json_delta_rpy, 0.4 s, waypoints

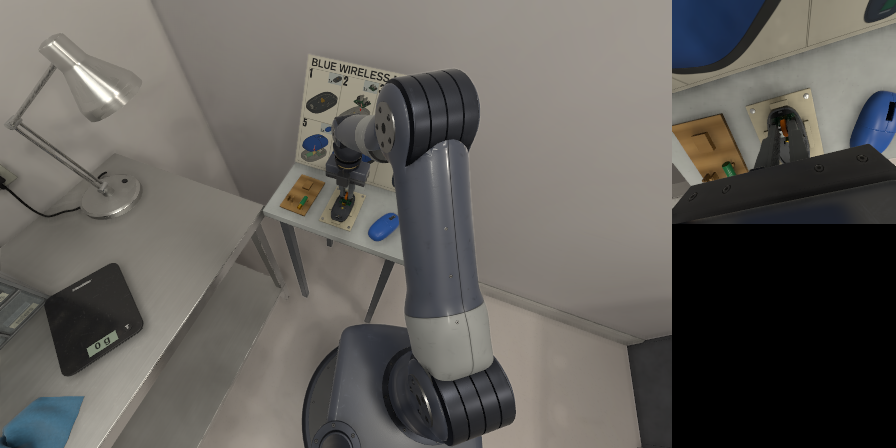R 533 229 889, 0 -1 -100, -19 -98 1, 14. Base. Camera 10 167 1533, 53 10 -84, 18 -98 0

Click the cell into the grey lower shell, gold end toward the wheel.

{"arm": {"position": {"x": -3.3, "y": 11.5, "z": 17.4}, "rotation": {"roll": 0.0, "pitch": 0.0, "yaw": -0.3}}}
